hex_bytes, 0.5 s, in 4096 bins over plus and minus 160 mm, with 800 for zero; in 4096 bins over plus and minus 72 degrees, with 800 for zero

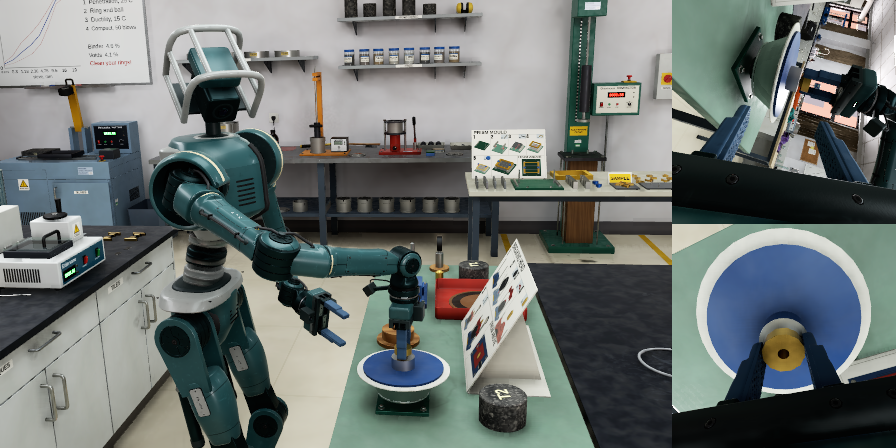R 134 669 1435, -1 100 0, 27 0 96, 39. L -6 679 1585, 65 20 -74, 13 -98 -15, 70. Base. Camera 1564, -1 25 97, 100 3 0

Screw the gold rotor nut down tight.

7FB8068047FA80EE66BBA8008008008008008005E2800800800
